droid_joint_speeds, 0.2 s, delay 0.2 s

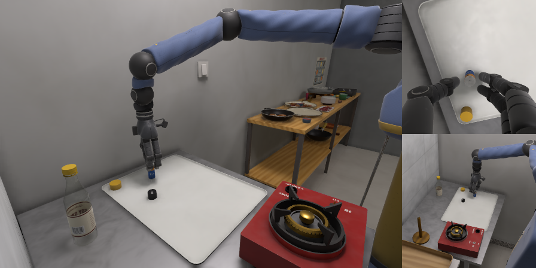R joints 103 57 -127 76 -68 13 21, 798 -658 71, -1 0 -100, 3 100 0, 39, tips 0 -31 177, 15 30 178, -15 30 178. Torso joints 617. Base. Camera 1019 71 446, -50 -80 -33, -85 53 -1

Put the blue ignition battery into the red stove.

[-0.02, -0.01, 0.00, -0.02, 0.01, 0.00, 0.00, 0.82, 0.000, 0.009, 0.000, 0.000, -0.002, 0.000, 0.000, 0.004, 0.000, 0.000, 0.000, 0.000, 0.00]
